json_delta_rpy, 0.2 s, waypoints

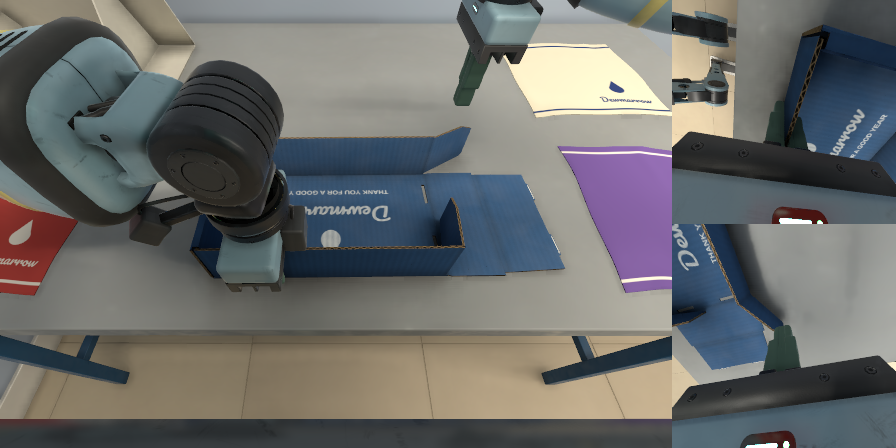R 621 -179 105, -1 1 -100, 100 0 -1, 0. L 392 74 19, 0 0 -100, 100 1 0, 2. Base. Head 0 56. Camera 229 0 364, 56 0 -83, 0 -100 0

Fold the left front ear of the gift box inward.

{"right": {"position": {"x": 18.9, "y": 12.0, "z": -27.0}, "rotation": {"roll": -0.1, "pitch": -0.4, "yaw": 0.0}}, "left": {"position": {"x": -0.1, "y": 0.2, "z": -4.0}, "rotation": {"roll": 0.0, "pitch": 0.1, "yaw": -0.2}, "grip": 0.00}, "base": {"forward": -0.1, "left": 0.0, "turn_left": 0.0}}
